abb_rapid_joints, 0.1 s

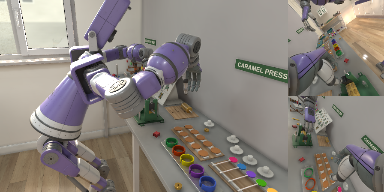R joints 136 89 -78 109 111 -81 -15, 418 -351 321, 0 0 -100, 76 65 0, 38, tips 15 20 124, 21 73 125, 4 73 126, -13 74 122. L joints 121 42 -85 120 101 -58 -11, 394 -3 210, 0 0 -100, -3 100 0, 39, tips 15 -20 124, 21 -74 125, 4 -74 126, -12 -74 121. Torso joints 402. Base. Camera -46 -1039 592, 34 87 -35, 93 -36 1
T_ROB_R: MoveAbsJ [135.7,88.9,-78.4,109.4,111.1,-81.2,-15.4], vmax, fine, tool0;
T_ROB_R: g_MoveTo 38.2;
T_ROB_R: Set_thumb [15.4,20.0,124.4];
T_ROB_R: Set_index [21.0,73.0,125.5];
T_ROB_R: Set_middle [3.6,73.4,125.5];
T_ROB_R: Set_ring [-13.1,73.6,122.1];
T_ROB_L: MoveAbsJ [121.3,41.5,-85.1,120.4,101.5,-58.2,-10.5], vmax, fine, tool0;
T_ROB_L: g_MoveTo 38.7;
T_ROB_L: Set_thumb [14.9,-19.9,124.5];
T_ROB_L: Set_index [21.0,-73.8,125.2];
T_ROB_L: Set_middle [4.2,-73.5,125.7];
T_ROB_L: Set_ring [-12.1,-74.0,121.4];
Set_torso [402.2];
Set_base [0.0,0.0,0.0];

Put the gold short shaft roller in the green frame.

T_ROB_R: Set_thumb [15.4,20.1,124.4];
T_ROB_R: Set_middle [3.7,73.1,125.5];
T_ROB_R: Set_ring [-13.0,73.3,122.1];
T_ROB_L: MoveAbsJ [121.2,41.5,-85.3,120.3,101.1,-58.0,-10.1], vmax, fine, tool0;
T_ROB_L: g_MoveTo 38.6;
T_ROB_L: Set_thumb [15.2,-19.8,124.5];
T_ROB_L: Set_index [21.2,-74.0,125.2];
T_ROB_L: Set_middle [4.3,-73.8,125.6];
T_ROB_L: Set_ring [-12.1,-74.7,121.5];
Set_base [0.0,0.1,0.0];
